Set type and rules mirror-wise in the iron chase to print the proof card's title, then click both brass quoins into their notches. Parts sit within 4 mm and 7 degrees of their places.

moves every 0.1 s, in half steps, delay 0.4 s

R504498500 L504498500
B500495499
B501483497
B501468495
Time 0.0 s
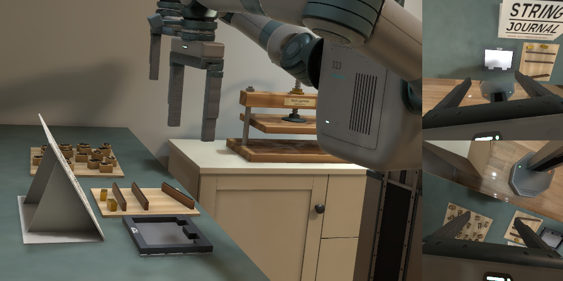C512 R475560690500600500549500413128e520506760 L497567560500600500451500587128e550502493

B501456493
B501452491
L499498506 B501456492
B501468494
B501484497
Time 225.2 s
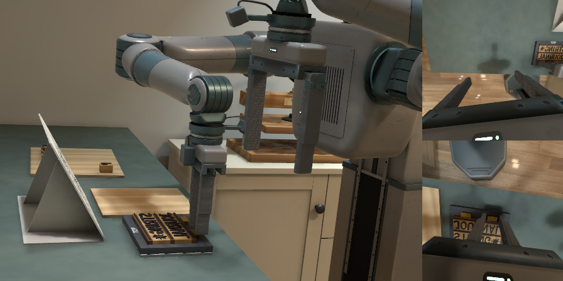C512 R504614560500600500531500405054e463539634 L530561490500600500453500588128e612516478

R399406515
R421426512
R445446510
R468468505
hold
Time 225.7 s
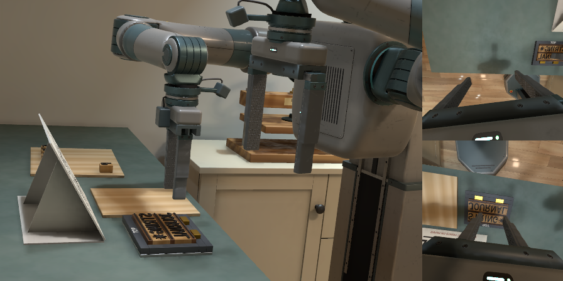C512 R489596562500600500531500405060e459529640 L530561490500600500453500588128e612516478

hold
hold
R501498504
hold
hold
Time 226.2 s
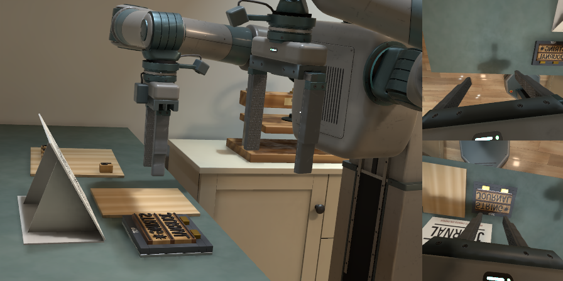C512 R480588563500600500531500405060e457523645 L530561490500600500453500588128e612516478

hold
hold
hold
hold
hold
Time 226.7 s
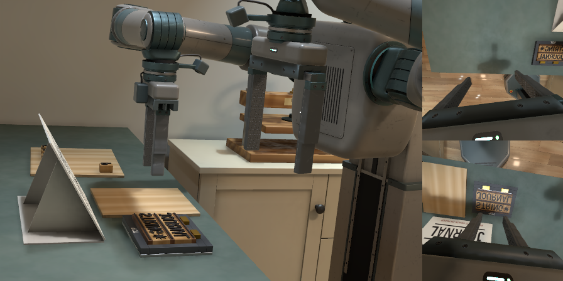C512 R480588563500600500531500405060e457523645 L530561490500600500453500588128e612516478

hold
hold
hold
hold
hold
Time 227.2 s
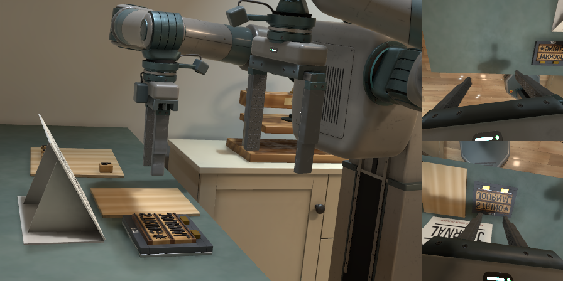C512 R480588563500600500531500405060e457523645 L530561490500600500453500588128e612516478

done
